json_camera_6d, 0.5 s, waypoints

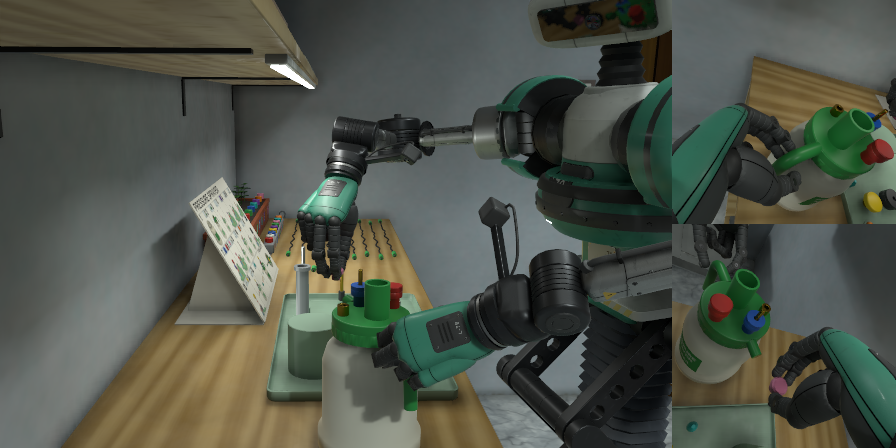R 0 66 927, 0 98 21, -43 19 -88, 15, tips 15 32 124, 24 62 125, 6 61 125, -9 41 58, -21 41 52. L 89 150 737, -8 41 91, 96 -20 17, 21, tips 15 -29 124, 24 -65 125, 6 -65 125, -10 -41 66, -22 -40 59. Base. Camera 474, 1 -98 -20
{"right": {"position": [0.000, 0.066, 0.927], "rotation": [0.904, 0.090, -0.418, -0.428, 0.187, -0.884], "gripper": 0.015, "thumb": [0.015, 0.032, 0.124], "index": [0.024, 0.062, 0.125], "middle": [0.006, 0.061, 0.125], "ring": [-0.009, 0.041, 0.058], "little": [-0.021, 0.041, 0.052]}, "left": {"position": [0.089, 0.150, 0.737], "rotation": [-0.252, -0.892, 0.376, 0.964, -0.199, 0.175], "gripper": 0.021, "thumb": [0.015, -0.029, 0.124], "index": [0.024, -0.065, 0.125], "middle": [0.006, -0.065, 0.125], "ring": [-0.010, -0.041, 0.066], "little": [-0.022, -0.040, 0.059]}, "base": [0.000, 0.000, 0.000]}

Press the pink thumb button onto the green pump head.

{"right": {"position": [0.031, 0.024, 0.836], "rotation": [0.878, 0.100, -0.468, -0.478, 0.181, -0.859], "gripper": 0.000, "thumb": [0.015, 0.040, 0.122], "index": [0.023, 0.058, 0.124], "middle": [0.006, 0.057, 0.124], "ring": [-0.009, 0.041, 0.057], "little": [-0.021, 0.041, 0.052]}, "left": {"position": [0.089, 0.151, 0.737], "rotation": [-0.260, -0.895, 0.363, 0.962, -0.206, 0.179], "gripper": 0.021, "thumb": [0.015, -0.028, 0.124], "index": [0.025, -0.065, 0.125], "middle": [0.006, -0.065, 0.125], "ring": [-0.010, -0.041, 0.065], "little": [-0.022, -0.040, 0.059]}, "base": [0.000, 0.000, 0.000]}
